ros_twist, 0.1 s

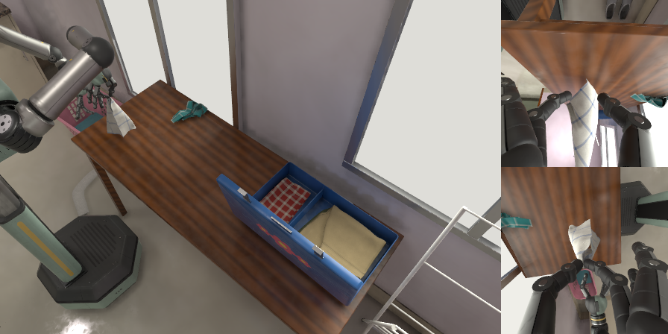R 475 24 315, 0 0 -100, -100 5 0, 0, tips 0 -11 145, 23 78 145, 0 6 147, -23 78 145. L 462 226 104, 2 -67 -74, 100 2 1, 39, tips 0 30 145, 23 -101 130, 0 -28 147, -23 -102 129. Base. Camera 11 -1296 1452, 43 41 -80, 69 -72 0

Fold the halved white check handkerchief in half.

right_twist: {linear: {x: 0.017, y: 0.003, z: 0.082}, angular: {x: 0.02, y: -0.03, z: -0.36}}
right_gripper: {position: 0.000}
right_thumb: {thumb_x: 0.000, thumb_y: 0.000, thumb_z: 0.000}
right_index: {index_x: 0.000, index_y: 0.000, index_z: 0.000}
right_middle: {middle_x: 0.000, middle_y: 0.000, middle_z: 0.000}
right_ring: {ring_x: 0.000, ring_y: 0.000, ring_z: 0.000}
left_twist: {linear: {x: 0.000, y: 0.000, z: 0.000}, angular: {x: 0.00, y: 0.00, z: 0.00}}
left_gripper: {position: 0.039}
left_thumb: {thumb_x: 0.000, thumb_y: 0.000, thumb_z: 0.000}
left_index: {index_x: 0.000, index_y: 0.000, index_z: 0.000}
left_middle: {middle_x: 0.000, middle_y: 0.000, middle_z: 0.000}
left_ring: {ring_x: 0.000, ring_y: 0.000, ring_z: 0.000}
cmd_vel: {linear: {x: 0.000, y: 0.000}, angular: {z: 0.00}}
